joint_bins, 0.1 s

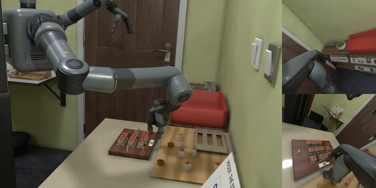R joints -11 66 11 92 104 -91 -90, 383 -497 78, 0 1 -100, 11 99 1, 15, tips 17 24 124, 25 68 125, 6 44 74, -13 41 66. L joints 67 60 -37 116 62 -98 60, 588 147 414, 0 0 -100, -100 0 0, 96, tips 17 13 122, 29 -106 123, 6 -107 125, -18 -107 121. Torso joints 669. Camera -250 -1318 506, 54 80 -26, 83 -55 5

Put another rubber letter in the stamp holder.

135 127 127 115 123 142 147 42 128 128 128 128 128 128 128 128 128 128 128 128 128 128 128 128 128 128 128 255 128 128 128 128 128 128 128 128 128 128 128 128 129
